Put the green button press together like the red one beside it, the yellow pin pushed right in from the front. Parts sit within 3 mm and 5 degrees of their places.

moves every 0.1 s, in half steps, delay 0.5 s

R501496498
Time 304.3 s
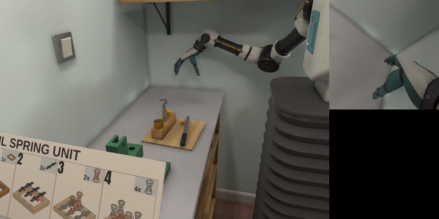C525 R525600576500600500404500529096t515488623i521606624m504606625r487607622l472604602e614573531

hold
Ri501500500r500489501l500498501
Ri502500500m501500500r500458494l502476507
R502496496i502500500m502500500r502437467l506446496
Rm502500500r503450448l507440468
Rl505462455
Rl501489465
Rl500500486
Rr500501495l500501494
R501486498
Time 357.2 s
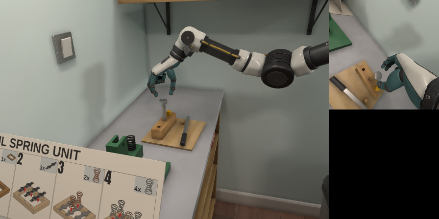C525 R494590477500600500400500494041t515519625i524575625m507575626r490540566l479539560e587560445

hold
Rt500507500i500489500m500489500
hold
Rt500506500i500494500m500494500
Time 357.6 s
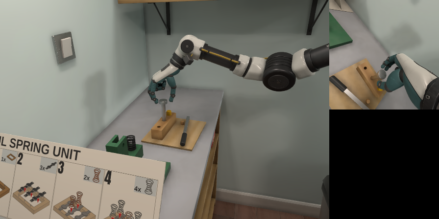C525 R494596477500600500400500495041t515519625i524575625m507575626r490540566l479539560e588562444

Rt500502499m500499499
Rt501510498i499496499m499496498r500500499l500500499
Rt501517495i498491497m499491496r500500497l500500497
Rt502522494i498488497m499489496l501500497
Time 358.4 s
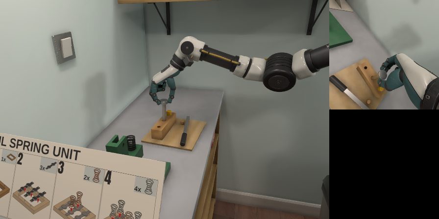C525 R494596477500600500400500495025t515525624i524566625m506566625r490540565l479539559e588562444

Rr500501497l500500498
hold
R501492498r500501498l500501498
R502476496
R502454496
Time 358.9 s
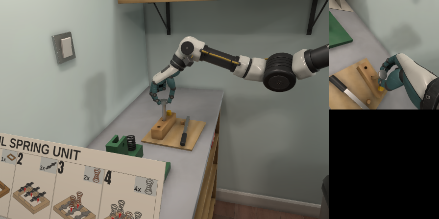C525 R494596477500600500400500495024t515526624i524565625m506565625r490540560l479540555e588562444

R503436499r500501498l500501499
R504426497
R502418492
R501408480502500501500
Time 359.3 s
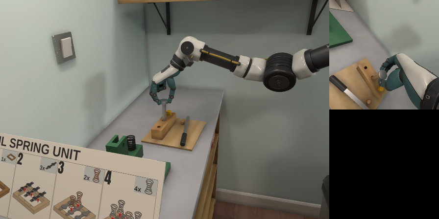C525 R494595477500600500400500495024t515526624i524565625m506565625r490541558l478540552e588562444

R497410452
R493420421501498498500
R489432402498498495500
R486438396
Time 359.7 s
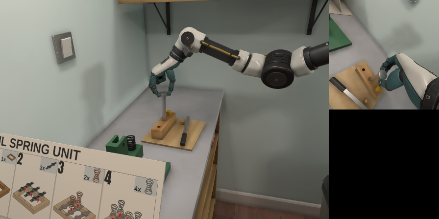C525 R494584476500600500400500495024t515526624i524565625m506565625r490542556l478541551e586558446

R483446392497498496500
R483452392496498498500
R483454392494498499500
R483458392
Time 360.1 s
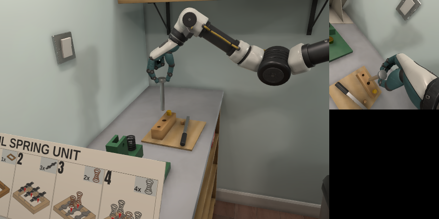C525 R493568466500600501400500495024t515526624i524565625m506565625r490542556l478541551e581556440

R481460391496498500500
R480462389
R479466390497500501500
R477468387
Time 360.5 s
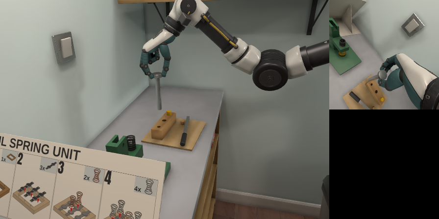C525 R489558442502600498400502493024t515526624i524565625m506565625r490542556l478541551e572556427

R474472388501500503500
R472480391504500502500
R469494412507502503500
R469506436508504502500
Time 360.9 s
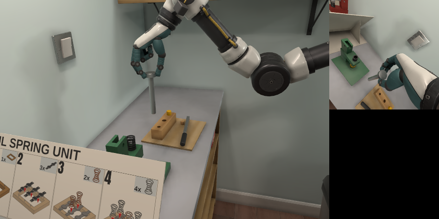C525 R485552423502600496400502493024t515526624i524565625m506565625r490542556l478541551e566553410

R469518467
R474522490
R486514502501500503500
hold
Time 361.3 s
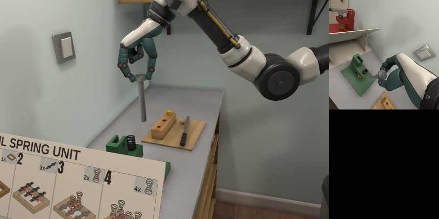C525 R478548400501600498400501493024t515526624i524565625m506565625r490542556l478541551e563548393

Rt503521493i498489496m500490496r500501500
R503494495500500500500
hold
hold
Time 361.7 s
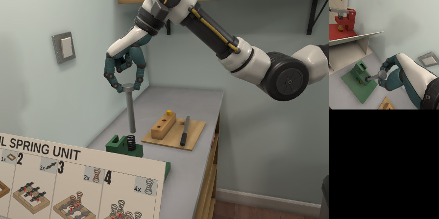C525 R473553396501600500400501495024t515526624i524565625m506565625r490542556l478541551e563547390

R503494499
hold
hold
R503492499
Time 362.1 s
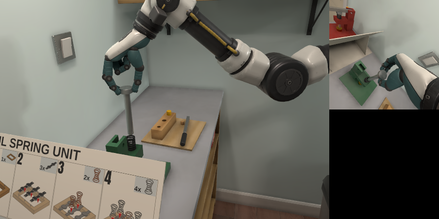C525 R473553396500600500400500495024t515526624i524565625m507565625r490543556l478541551e563547390

hold
R503494499
hold
hold
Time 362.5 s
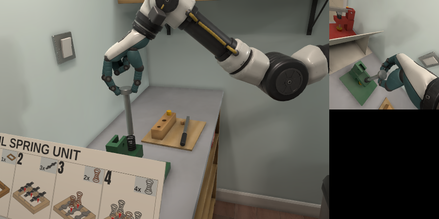C525 R473553396500600500400500495024t515526624i524565625m507565625r490543556l478541551e563547390

hold
R504496497
R501500498
R499504497
R499508497
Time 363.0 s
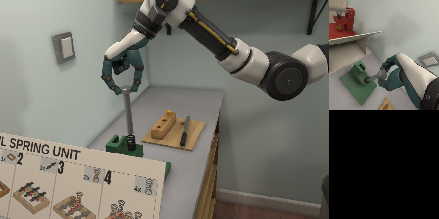C525 R473553396500600500400500495024t515526624i524565625m507565625r490543556l478541551e563546390

R501508498
R502506496
R504504497
R504506497
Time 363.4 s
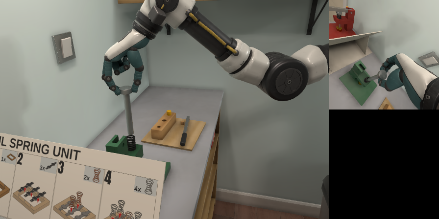C525 R472553396500600500400500495024t515526624i524565625m507565625r490543556l478541551e563547390

R504508497
R503508499
R504508497
R504506497
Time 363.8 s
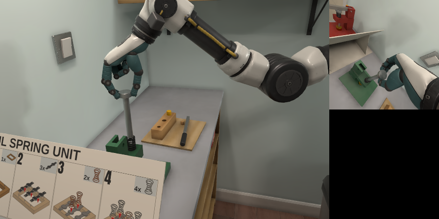C525 R472556396500600500400500495024t515526624i524565625m507565625r490543556l478541551e563548390

R504506497
R504506497
R504506497
R504506497
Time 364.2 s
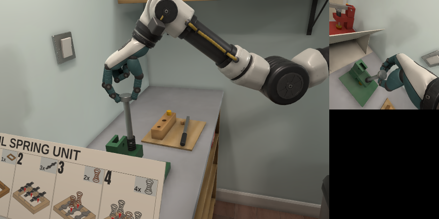C525 R472558396500600500400500495024t515526624i524565625m507565625r490543556l478541551e564550390

R503506499
R503506499
R503506499
R504506497
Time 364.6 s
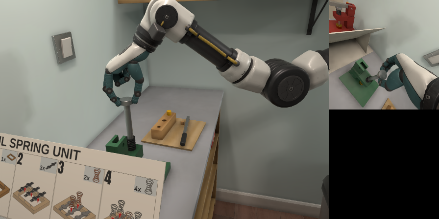C525 R472561396500600500400500495024t515526624i524565625m507565625r490543556l478541551e564551390

R504506497
R504508497
hold
R502500496
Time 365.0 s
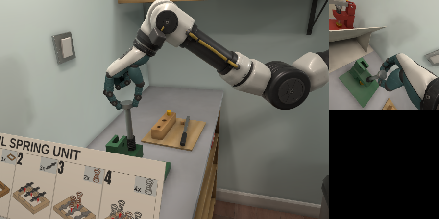C525 R472563396500600500400500495024t515526624i524565625m507565625r490543556l478541551e565553390

hold
hold
hold
R503514499
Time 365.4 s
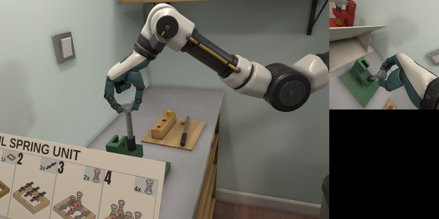C525 R472566396501600500400501495024t515526624i524565625m507565625r490543556l478541551e566554390

R503536499
R503554499
R504554497
R504552497
R504548497
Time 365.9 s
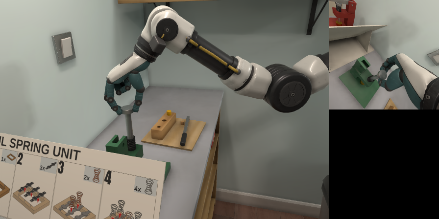C525 R472567396500600500400500495024t515526624i524565625m507565625r490543556l478541551e566554390

R503534499t502520494
R504524497t501515496i498491497m499492497
R503510499t500505499i499497499m500497499
Rt500499500i500501500m500501500
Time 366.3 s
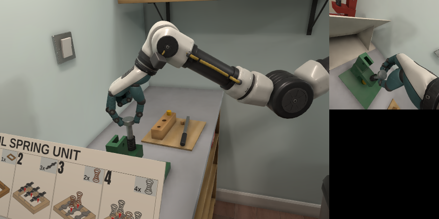C525 R472577396501600500400501495024t515526624i524565625m507565625r490543556l478541551e569560390

Rt500497500i501503500m500503500
Rt500496500i500505500m500505500
Rt500492500i500510500m500510500r500499502l500499501
Rt500495500i500508500m500508500r500498506l501498505
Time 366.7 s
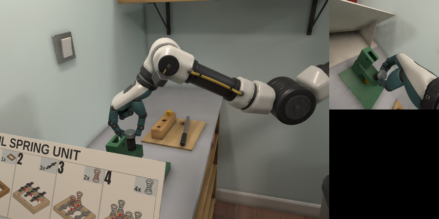C525 R472585396500600500400500495025t515525624i524565625m506565625r490543556l478541551e571563390

Rt500498500i500504500m500504500r500499504l500499504
Rr500499503l500499503
Rr500500502l500500502
hold
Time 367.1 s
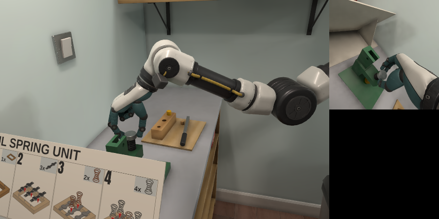C525 R472585396500600500400500495037t515520624i524571625m506572625r490543557l478541551e570563390

Rr500500502l501500502
R502496496r500500502
Rl500500502
R502484496r500500502l500500502
R504464497
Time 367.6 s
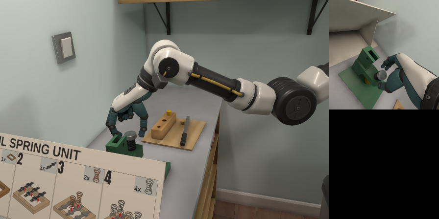C525 R472585396500600500400500495043t515518624i524575625m506576625r490541563l478539557e570563390

R504442500t500511500i500489500m500489500r500499502
R508426506497500501500t500505500i499498500m500497499r500499500
R518434531495502502500i500497500m500496500r500500501
R537464571489504504500t500503500i500496500m500496500
R552498600487508505500t500503500i500495500m500496500
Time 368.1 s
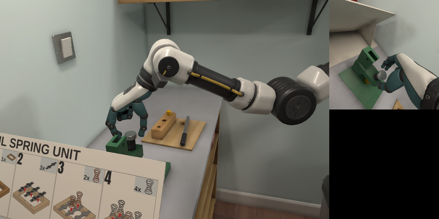C525 R472582396500600500400500495043t515518624i524575625m506576625r490541565l478539559e570562390

R555520606489508504500t500503500i500495500m500496500
R554532601496508500500t500502500i500498500
R553538597501508498500t501510498i499495499m500495499r500500498l500500498
R553542594504508497500t500503499i500498499m500498499r500500499l501500500
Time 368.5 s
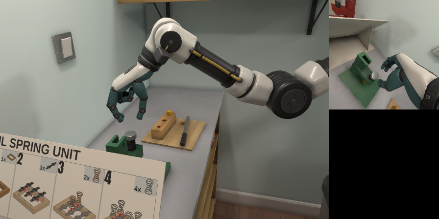C525 R475571402499600496400499496030t515524624i524569625m506569625r490540566l479539560e569561396

R553544592504508497500t501508498i499496499m500496498r500500498l500500498
R555546593504508497500t499497502i500503501m500502501r500500501l500500501
R556548591506508496500t499496501i500503501
R558550592506508496500t499495501
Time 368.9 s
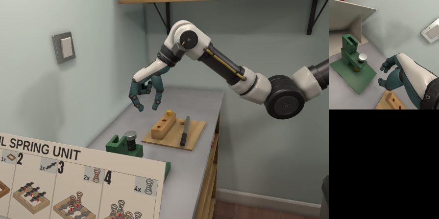C525 R487579426497600493400498503017t516531623i523563625m506563625r490541565l478539559e578571414

R557550589508506497500
R555550589508506497500
R556552587506506496500
R555558584505508498500
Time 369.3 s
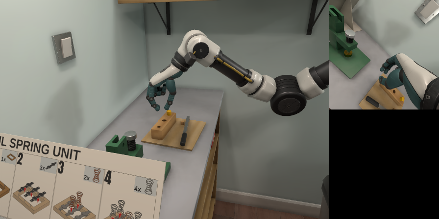C525 R498589445499600496400500508020t515530624i523564625m506564625r490540566l479539559e591576431

R550562580504508500500
R542560565501508503500
R528550542498508504500
R516536521
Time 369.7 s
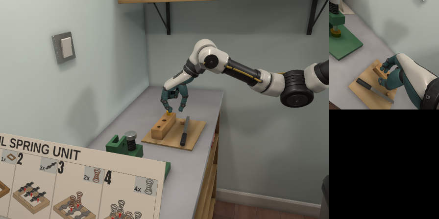C525 R507599462501600500401501512021t515529624i523565625m506565625r490541566l478539560e605575446

hold
R502502501500502500500
hold
hold
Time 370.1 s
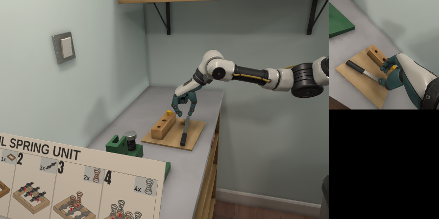C525 R516612476500600500402500518021t515529624i523565625m506565625r490541566l478539560e617573455

hold
hold
R500496496
hold
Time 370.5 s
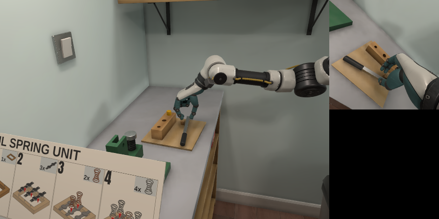C525 R516613476500600500402500519021t515529624i523565625m506565625r490541566l478539560e618574455

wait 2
R501514498
R501532498
R501540498
R501536498
R501528498
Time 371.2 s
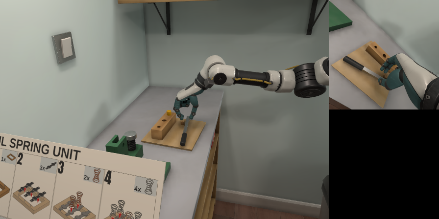C525 R516613476500600500402500519021t515529624i523565625m506565625r490541566l478539560e618574454

R502522496
R501510498
hold
hold
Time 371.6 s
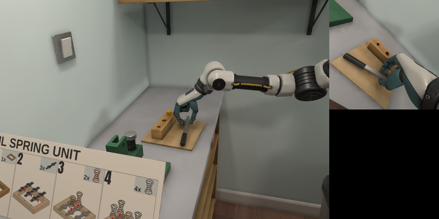C525 R516621476500600500402500519021t515529624i523565625m506565625r490541566l478539560e617577451

Rt500505500i500495500m500495500
hold
Ri500495500m500494500
Rt500504500i500495500m500495500
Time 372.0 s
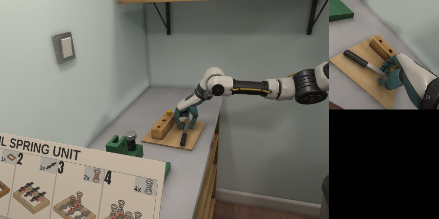C525 R515624476500600500402500519021t515529624i523565625m506565625r490541566l478539560e617578450

Ri500496500
Rt501500500i500499500m500498499
Rt501507498i499497499m499496498r500500499l500500499
Rt501514495i499494497m499493496r500500497l501500497
Rt502518494i499492497m499492496
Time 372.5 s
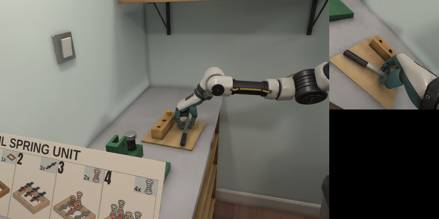C525 R515624476500600500402500519011t515533624i523560626m507559626r490541566l478539560e617578450

Rt502517494m500492496r500500497l501501497
Rt502518494i499492497m500491496r500500497l500500498
Ri498492497l500500498
Rr499500497l500500498
Rl500501498
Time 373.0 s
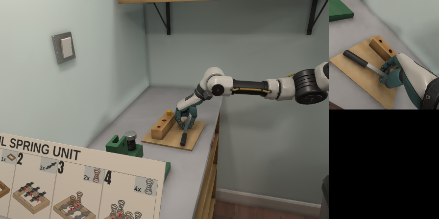C525 R515624476500600500402500519007t515535624i524557625m506557625r491540564l479539557e617578450

R501486498r500501497l500501498
R502470496
R503464495500494500500t501517494r500501498l500501498
R503472488500484500500
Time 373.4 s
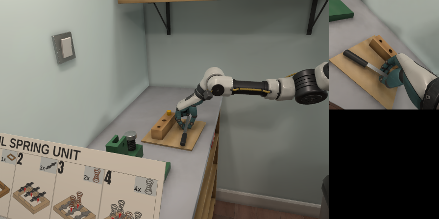C525 R516624476500600500402500519007t515535624i523557625m507557625r490540560l479540554e617578450

R504482482500474500500
R502488477500468500500r500501499
R503492475500464500500
R503494475500462500500
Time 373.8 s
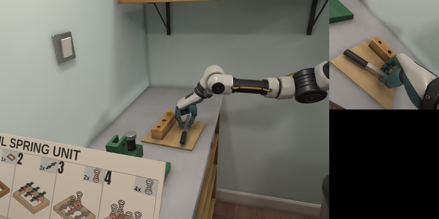C525 R515621476500600500402500518007t515535624i523557625m507557625r490541558l478541552e617577451

R503494475499460502500
R501494474499460502500
R502494472500460500500
R504494473500462500500
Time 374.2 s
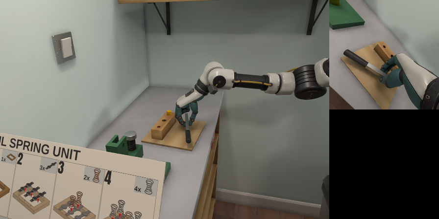C525 R516619472500600500400500497007t515535624i523557625m507557625r490542557l478542551e618575454

R504494473500462500500
R504494473500462500500
R503494475500462500500
R503494479500460500500
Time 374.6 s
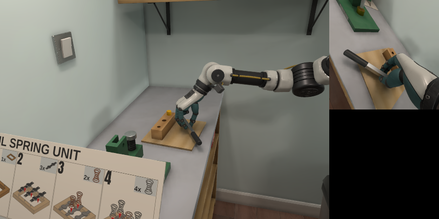C525 R516619467500600500405500470007t515535624i523557625m507557625r490542556l478542551e616573454

R502494486500462500500
R502494492500462500500
R504494497500462500500
R503494499500464500500
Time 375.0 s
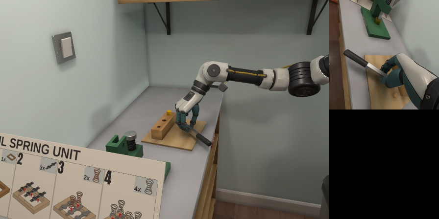C525 R517619462500600500418500443007t515535624i523557625m507557625r490542556l478542551e612572453

R503498499500470500500
R501504498500478500500
R502512496500488500500
R504520497500494500500
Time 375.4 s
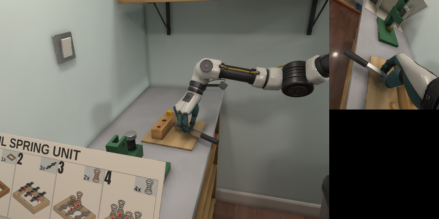C525 R517619461500600500433500425007t515535624i523557625m507557625r490542556l478542551e604570451

R505520498t500509497i500496499m499495498
Rt499500500i500499500m500499500
Rt500498500i500502500m500502500
Rt500496500i500504500m500504500
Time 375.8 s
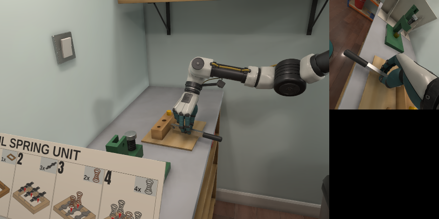C525 R516621461500600500447499415007t515535624i523557625m507557625r490542556l478542551e598568448

Rt500494500i500508500m500509500r500499502l500499501
Rt500494500m500507500r500499504l500499504
Rt500497500i500504500l500499503
Rr500499506l501499505
